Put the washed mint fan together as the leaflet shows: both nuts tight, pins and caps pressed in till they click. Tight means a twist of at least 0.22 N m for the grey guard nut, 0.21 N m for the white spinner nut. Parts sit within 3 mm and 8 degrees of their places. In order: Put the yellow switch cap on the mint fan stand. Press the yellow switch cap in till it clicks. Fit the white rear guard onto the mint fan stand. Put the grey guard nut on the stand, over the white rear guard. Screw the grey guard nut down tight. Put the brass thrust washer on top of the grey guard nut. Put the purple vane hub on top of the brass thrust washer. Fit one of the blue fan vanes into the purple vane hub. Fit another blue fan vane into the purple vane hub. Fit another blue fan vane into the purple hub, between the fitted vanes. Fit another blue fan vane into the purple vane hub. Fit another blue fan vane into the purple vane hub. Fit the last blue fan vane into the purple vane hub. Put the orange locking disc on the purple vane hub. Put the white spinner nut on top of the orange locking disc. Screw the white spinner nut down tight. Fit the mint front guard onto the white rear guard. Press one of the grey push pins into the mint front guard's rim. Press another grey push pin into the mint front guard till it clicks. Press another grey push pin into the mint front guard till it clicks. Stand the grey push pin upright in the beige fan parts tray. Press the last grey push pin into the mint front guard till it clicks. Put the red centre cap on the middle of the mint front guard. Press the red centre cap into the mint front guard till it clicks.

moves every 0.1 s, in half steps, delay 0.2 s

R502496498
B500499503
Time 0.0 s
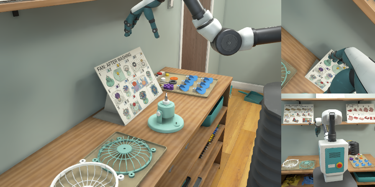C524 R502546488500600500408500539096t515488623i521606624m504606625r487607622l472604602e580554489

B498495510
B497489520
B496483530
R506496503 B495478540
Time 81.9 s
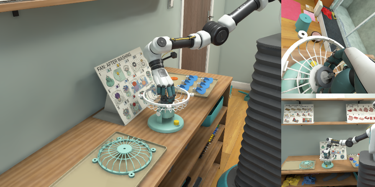C524 R528623511500600500541500409048t515513625i524575626m506575626r490540566l479539559e589560555

Rt501522496i499491498m500491497r500500497
Rt501521496i499489498m499489497r500500497l501501497
Rr500500497
Rr500500497l500500498
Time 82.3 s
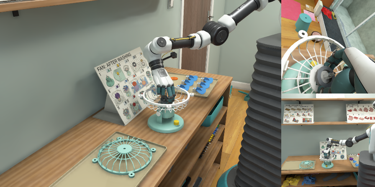C524 R528623512500600500541500409044t515516624i524575625m506576625r490540562l479540555e589560555

R502496498500502500500r500500497l500500498
R502496498500520500500
R500496500500542502500r500501498l500501498
R502496500500562502500
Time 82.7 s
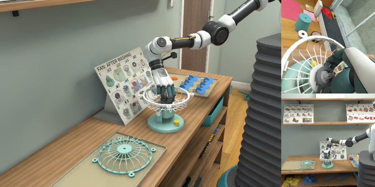C524 R528623512501600501536500407044t516516624i524575625m506575625r490540559l479540553e590562556

R502496500500580500500
R500496500500588500500t500521496m500490498r500501499l500501499
R500496500500590502500
R502496500500590502500
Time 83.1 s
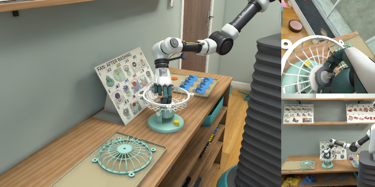C524 R528623512501600501484501401044t516516624i524575625m506575625r490541557l478541552e602577565

R502496500500590502500r499501499
R500498500500590500500
R500496502500592500500
R502496502502590500500
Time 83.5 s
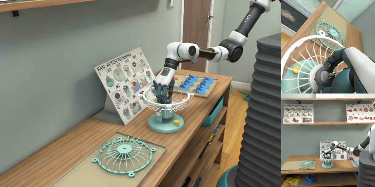C524 R527623512501600500422500437044t515516624i524575625m506575625r490542556l478542551e615585563

R502498502502590500500
R502498502502592500500
R502496502502590500500
R504496503502590500500
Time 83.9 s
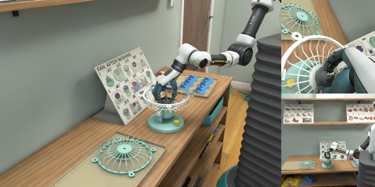C524 R527623512501600499401501490044t515516624i524575625m506575625r490542556l478542551e621586552

R504498503502590500500
R504498503502590500500
R504496503502586500500
R504496503500572500500
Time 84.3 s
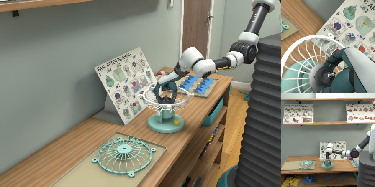C524 R527624512500600500419500559044t515516624i524575625m506575625r490542556l478542551e618579541

R504496503500554500500
R504496503500532500500
hold
hold
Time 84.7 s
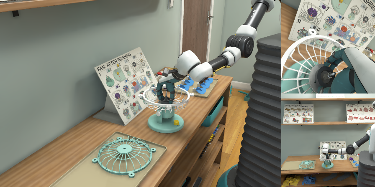C524 R527624512500600500443500582044t515516624i524574625m506575625r490542556l478542551e611570534

hold
Rt500512498i499495499m500495498
Rt500501500i500499500m500499500
Rt500498500i500502500m500502500
Rt500497500i500504500m500504500
Rt499496500i500507500m500507500r500499502l500499501
Rr500500504
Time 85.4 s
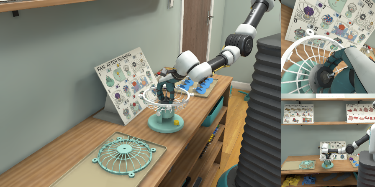C524 R527623512500600500443500582049t516513624i524576625m506576625r490542556l478542551e611569534

Rt499499500r500499503l501498505
R502496498t500501500r500499506l501499504
R502496498500490500500
R504496499500468500500r500499505l500500502
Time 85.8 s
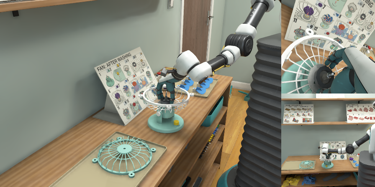C524 R527624513500600500443500582058t515510624i524582625m506582625r490541560l478540555e611569534

R504498499500444500500r500500502
R504498501500420500500r500500502l500500502
R502496500500404502500
R502496500500398502500l501500502
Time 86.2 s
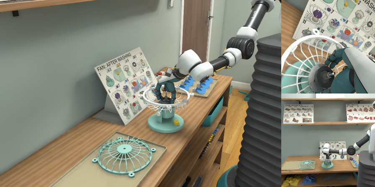C524 R528624512501600500422501562057t515511624i524582625m506583625r490540565l478539557e617578540

R500496500500396500500
R500496498500396500500
R500496498498394500500
R502496498498392500500
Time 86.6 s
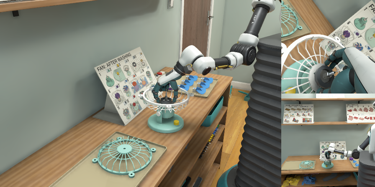C524 R527624512501600501400501494057t515511624i524582625m506583625r490540566l479539559e621586553

R502494498498392500500
R504496499498392500500
R504496499498392500500
R502496498498396498500
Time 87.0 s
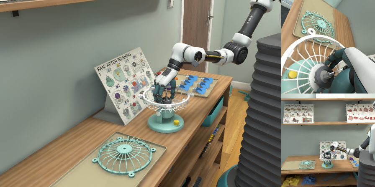C524 R527624512500600501433501426057t515511624i524582625m506583625r490540567l479539559e612584565

R502494498498406498500
R504494499498424498500
R504494499498446500500
R504494501498470500500
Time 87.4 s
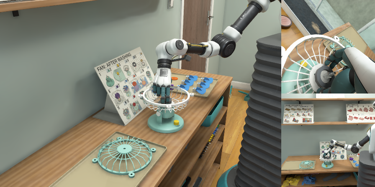C524 R528624512500600500503500400057t515511624i524582625m506583625r490540567l479539559e598573563

hold
hold
hold
Rt500505500i500495500m500495500
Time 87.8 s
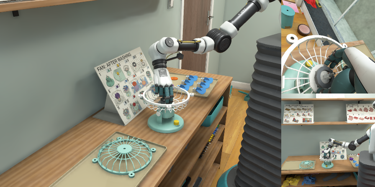C524 R528623512500600499516499401057t515511624i524582625m506583625r490540567l479539559e595570561

hold
Rt500505500i500495500m500495500
Rt500499500i500495500m500495500
Ri500495500m500495500
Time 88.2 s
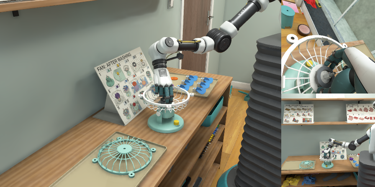C524 R528624512500600500516500401048t515514625i524577625m506577626r490540567l479539559e595570561

Rt500502500i499500500m500499500
Rt500512499i499498500m500497499r500500498l500500499
Rt501520497i499494499m500494498r500500497l500500497
Rt501522496i499491498m500491497r500500497
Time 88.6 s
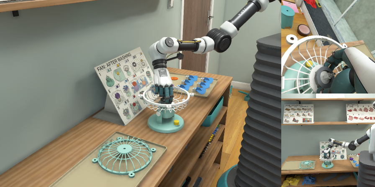C524 R528623512500600500516500401046t515515625i524576626m506576626r490540565l479539559e595570561

Ri499490498r500500497l501500497
Rt501521496i499488498m500489497r500500497
Ri499489498r500500497l501501498
R504494499500504500500r500500497l500500498
R502496498502524500500
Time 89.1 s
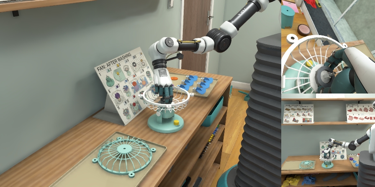C524 R528624512500600500516500401045t515516624i524575625m506575625r490540561l479540555e595570561

R502496498502544500500t502522496r500501497l500500498
R502496500500566502500
R502496500500580502500
R502496500500586500500r500501499l500501499
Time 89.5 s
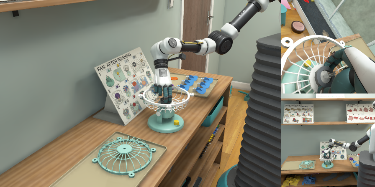C524 R528624512500600501494501400045t515515624i524575625m507575625r490540558l479540553e602577565

R502496500500588500500
R502496500500588502500
R502496500502590502500m499489497r500501499l500501499
R502496500502588500500
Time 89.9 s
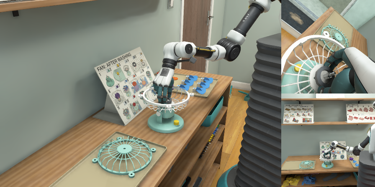C524 R527624512500600500431500427045t515516624i524575625m507575625r490541557l478541552e614585564

R502496500502588500500
R502496500502588500500
R502496500502590500500
R502496500502590500500
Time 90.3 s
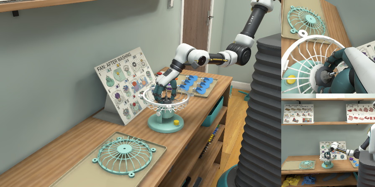C524 R527624512500600500402500483045t515516624i524575625m506575625r490542556l478542551e622586554

R502496500502588500500
R502496502502588500500
R504496501502588500500
R504496501502588500500
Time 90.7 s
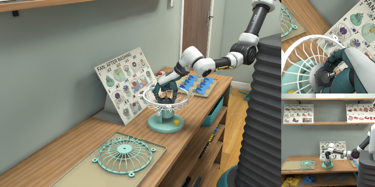C524 R527624512500600500407500537045t515515624i524575625m506575625r490542556l478542551e619580542

R504496501500582502500
R504496501500566502500
R504496501500548500500
R504496501500526500500
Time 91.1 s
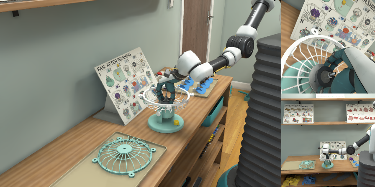C524 R527624512500600501449499586044t515515624i524575625m506575625r490542556l478542551e609567533

R504496501500510500500
hold
hold
Rt501516498i499493499m500493498r500501500
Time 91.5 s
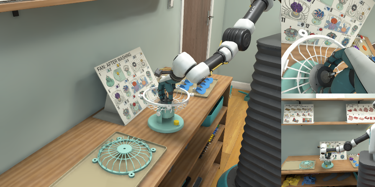C524 R528624512500600501460500592045t515515624i524575625m506575625r490542556l478542551e606562531

Rt500505500i500498500m500498500r500501500
Rt500499500i500501500m500501500r500499500
Rt500497500i500503500m500503500r500499500
Rt500495500i500506500m500506500
R502496500i500506500m500506500r500499502l500499501
Rt500499500r500499506l501498505
Ri500501500l500498504
